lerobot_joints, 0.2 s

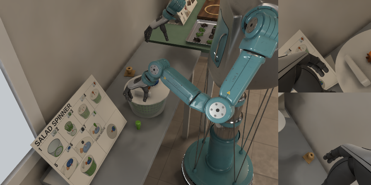R joints 83 66 -108 132 31 -65 84, 395 -251 218, 0 0 -100, 100 0 0, 94, tips 15 -8 124, 24 101 126, 6 101 125. L joints 27 30 -36 107 21 -76 31, 480 177 167, 0 0 -100, -99 17 0, 48, tips 15 -15 124, 24 -78 125, 6 -79 126. Torso joints 483. Base. Camera 371 1077 1006, 8 -74 -66, -100 -6 -6
{"right_j1.pos": 82.6, "right_j2.pos": 65.9, "right_j3.pos": -107.7, "right_j4.pos": 132.2, "right_j5.pos": 30.8, "right_j6.pos": -65.1, "right_j7.pos": 83.8, "right_grip.pos": 98, "right_thumb_x.pos": 15.4, "right_thumb_y.pos": -7.6, "right_thumb_z.pos": 124.4, "right_index_x.pos": 23.8, "right_index_y.pos": 101.2, "right_index_z.pos": 125.8, "right_middle_x.pos": 6.3, "right_middle_y.pos": 101.5, "right_middle_z.pos": 125.3, "left_j1.pos": 26.6, "left_j2.pos": 30.1, "left_j3.pos": -36.1, "left_j4.pos": 107.3, "left_j5.pos": 21.2, "left_j6.pos": -76.0, "left_j7.pos": 31.3, "left_grip.pos": 50, "left_thumb_x.pos": 15.0, "left_thumb_y.pos": -15.3, "left_thumb_z.pos": 124.5, "left_index_x.pos": 23.9, "left_index_y.pos": -78.1, "left_index_z.pos": 125.1, "left_middle_x.pos": 6.1, "left_middle_y.pos": -78.5, "left_middle_z.pos": 125.6, "t1.pos": 482.6, "forward.pos": 0.0, "left.pos": 0.0, "turn_left.pos": 0.0}

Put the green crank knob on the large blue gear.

{"right_j1.pos": 82.6, "right_j2.pos": 65.9, "right_j3.pos": -107.7, "right_j4.pos": 132.2, "right_j5.pos": 30.8, "right_j6.pos": -65.1, "right_j7.pos": 83.8, "right_grip.pos": 98, "right_thumb_x.pos": 15.6, "right_thumb_y.pos": -6.8, "right_thumb_z.pos": 124.7, "right_index_x.pos": 23.7, "right_index_y.pos": 101.1, "right_index_z.pos": 126.0, "right_middle_x.pos": 6.2, "right_middle_y.pos": 101.8, "right_middle_z.pos": 125.2, "left_j1.pos": 23.6, "left_j2.pos": 33.2, "left_j3.pos": -35.5, "left_j4.pos": 100.7, "left_j5.pos": 24.7, "left_j6.pos": -65.0, "left_j7.pos": 25.2, "left_grip.pos": 50, "left_thumb_x.pos": 14.8, "left_thumb_y.pos": -15.5, "left_thumb_z.pos": 124.5, "left_index_x.pos": 23.8, "left_index_y.pos": -78.0, "left_index_z.pos": 125.1, "left_middle_x.pos": 6.9, "left_middle_y.pos": -78.8, "left_middle_z.pos": 125.5, "t1.pos": 482.6, "forward.pos": 0.1, "left.pos": 0.0, "turn_left.pos": 0.0}
